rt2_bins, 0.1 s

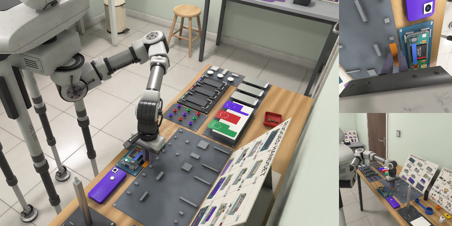R 613 -102 53, 0 -1 -100, -99 16 -1, 15. Base. Camera 918 -726 870, -26 71 -65, 93 37 3

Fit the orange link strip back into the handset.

0 114 134 129 128 128 128 255 128 128 128
